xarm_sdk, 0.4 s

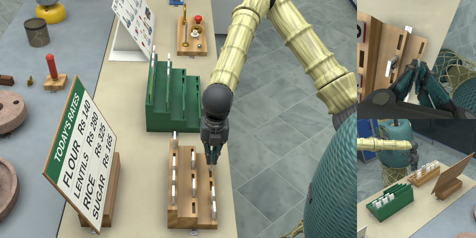R 508 -63 107, -1 0 -100, -98 -20 1, 6. Camera 459 763 1027, 14 -72 -68, -98 -21 2
arm.set_servo_cartesian([508.3, -63.3, 106.9, 179.7, 0.2, -78.3])
arm.set_gripper_position(48)

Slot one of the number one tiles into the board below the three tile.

arm.set_servo_cartesian([538.3, -130.3, 155.0, 179.6, 0.2, -78.3])
arm.set_gripper_position(4)
